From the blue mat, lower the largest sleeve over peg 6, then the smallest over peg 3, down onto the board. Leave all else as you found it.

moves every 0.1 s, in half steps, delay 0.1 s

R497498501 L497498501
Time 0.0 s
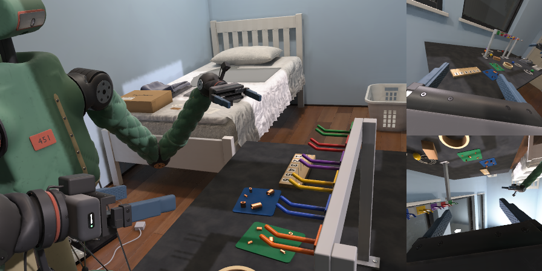C521 R473563369569527567428517567110e354643341 L525580535549511414414495450110e429662639

R497494501 L497494501
R497484501e504488502 L497484501e504486500
R498470499e504472502 L499470502e503472499
R497456501e504460502 L499456502e503458499
R497448501e505454498 L497448501e509452500
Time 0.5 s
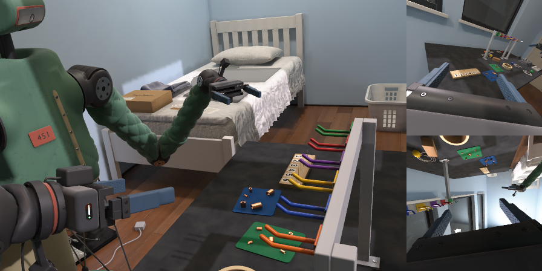C521 R473559369569527567428517567110e355640341 L525576535549511414414495450110e429660639

R499444502e508450497 L498444499e513450501
R500446500e506450496 L498446499e511450501
R497450501e504454500 L497452501e507454499
R497452501e504456500 L497452501e504456500
R497454501e504458502 L499454502e504456500
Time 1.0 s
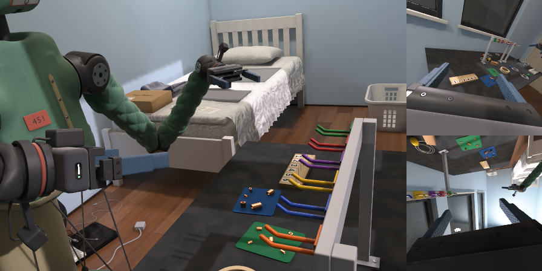C521 R473546369569527567428517567110e355628340 L525563535549511414414495450110e431647640

R497454501e504458502 L499456502e503456499
R497454501e504456502 L497454501e503456499
R497454501e504458502 L497454501e503456497
R497456501e504458502 L497454501e505456498
R498454499e504458502 L499456502e504456500
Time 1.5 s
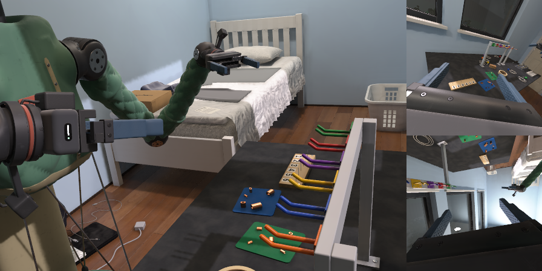C521 R473534369569527567428517567110e355617341 L525552535549511414414495450110e430636640

R499456502e504458502 L497456501e503456499
R497458501e501460503 L497460501e499458497
R497470501e498468505 L497470501e494464495
R497482501e499482506 L497482501e495478496
hold
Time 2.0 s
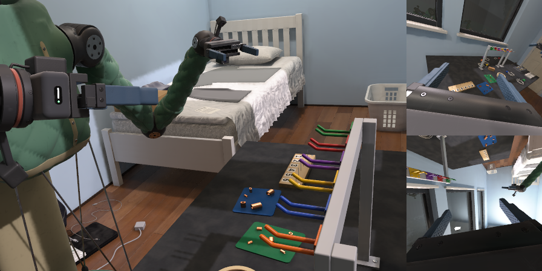C521 R473525369569527567428517567110e354606341 L525543535549511414414495450110e429626640

hold
L500496500
hold
hold
R498500504
R503506508500500500497
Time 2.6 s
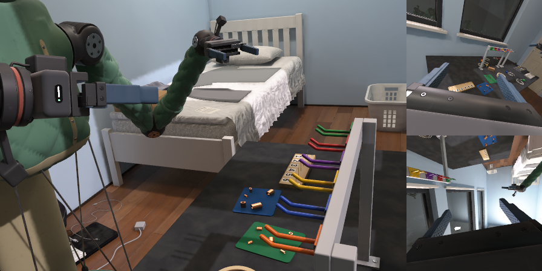C521 R473525369569527567428517567110e354606341 L525543535549511414414495450110e429625639

R510516518499502502500
R513524528499504502488
R517534539498506504500
R521544545498506505492
R526552554497508507500
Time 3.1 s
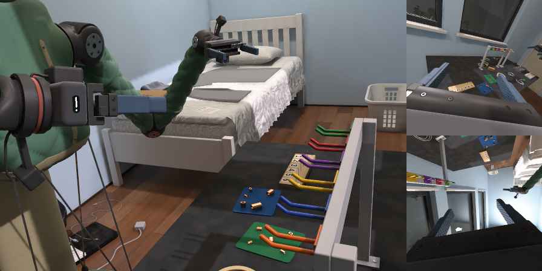C521 R476531375570529565429516569098e354608343 L525543535549511414414495450110e429625639

R530562560497510507492e505526522
R534566566496514509500e508528526
R535566567497514512491e513526524
R534566566497516512500e515524525
R532568565497516512492e519526526
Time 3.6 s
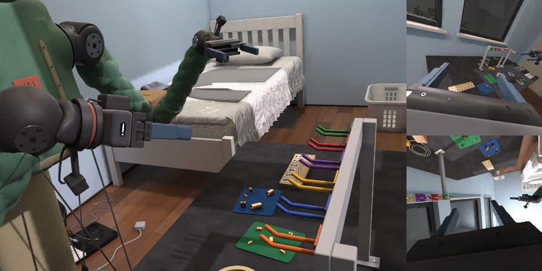C521 R485547390574537557435513575073e355614349 L525543535549511414414495450110e429625639

R534568566497516512500e523528531
R534564566497516512492e531528534
R533564563496518514500e534528537
R533564563496518514491e538530542
R533564563499518513500e538534546
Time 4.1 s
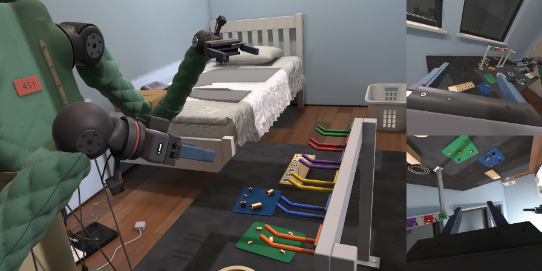C521 R494565407576546545446508584057e360621357 L525543535549511414414495450110e429625639

R533566563499518513492e540536551
R533566563499516513500e540534556
R532566565499516513492e542534561
R531564562499516513500
R531564562499516513500
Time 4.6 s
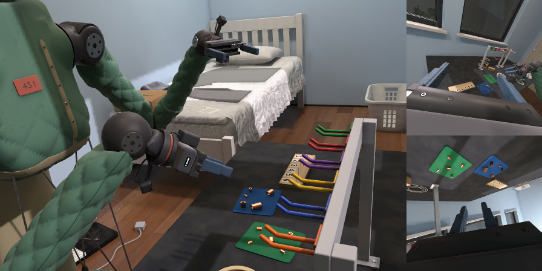C521 R504583424576556533459504591032e370630370 L525543535549511414414495450110e429625639

R533564561499514511500
R530560555498512508500
R528556546499510506500
R525554536499510506497
R521550525500508504497
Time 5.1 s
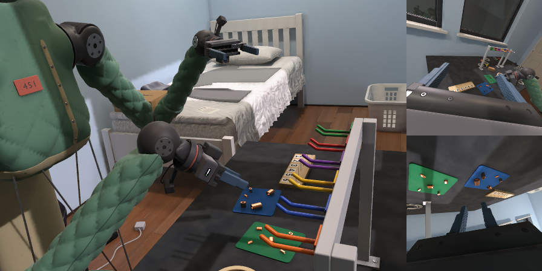C521 R512600439574563523469501595032e377637385 L525543535549511414414495450110e429625639

R518546519501506503500
R516538509501504503500e502512525
R512530503e502508519
R508522502
R505516502
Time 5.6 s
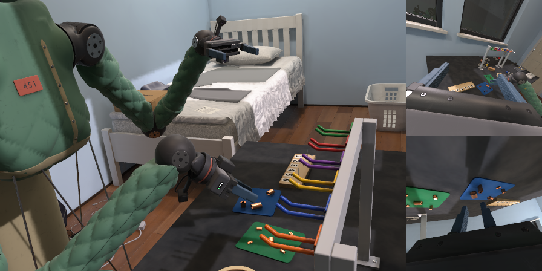C521 R518611443573565520474500597029e378641392 L525543535549511414414495450110e429625639

R502506501
hold
hold
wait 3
R496496498
R496494498
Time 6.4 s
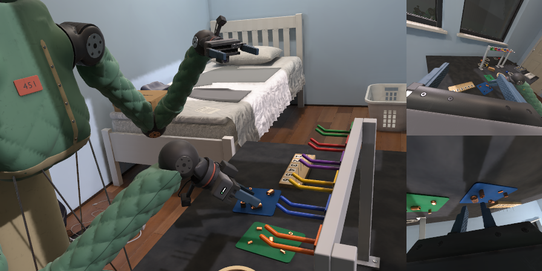C521 R519614444573565520474500597029e377641392 L525543535549511414414495450110e429625639

hold
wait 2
R499500502
R501504503
R503508503
R503510503
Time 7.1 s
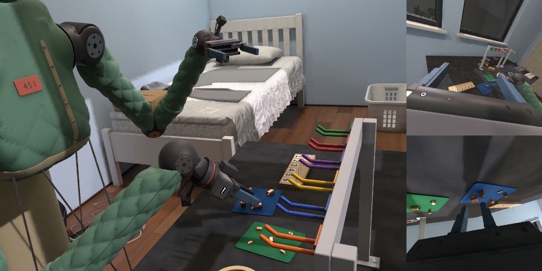C521 R519614444573565520474500597029e377641392 L525543535549511414414495450110e429625639

R505512504
R505510504
R503508503
R501504503
R500502500
